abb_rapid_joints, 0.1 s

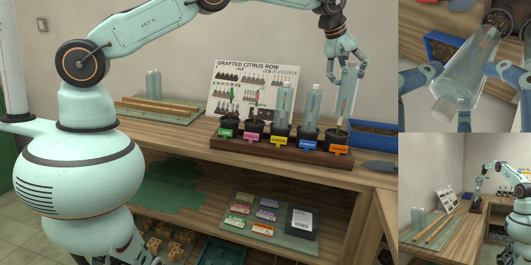R joints 58 53 42 8 51 -127, 431 -673 303, 30 -41 -86, 44 86 -25, 56, tips 0 -38 146, 29 16 146, -32 18 146. Torso joints 306. Base. Camera -596 -547 474, 86 33 -39, 36 -93 2
MoveAbsJ [58.4,53.1,42.1,8.3,51.5,-126.9], vmax, fine, tool0;
g_MoveTo 55.6;
Set_thumb [0.0,-37.7,146.0];
Set_index [29.5,16.0,145.8];
Set_middle [-31.6,17.8,146.1];
Set_torso [305.8];
Set_base [0.0,0.0,0.0];

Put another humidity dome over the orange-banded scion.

MoveAbsJ [58.1,54.5,44.8,8.6,47.9,-127.9], vmax, fine, tool0;
g_MoveTo 40.3;
Set_thumb [0.0,-29.0,144.0];
Set_index [28.5,16.0,145.8];
Set_middle [-22.6,7.8,142.1];
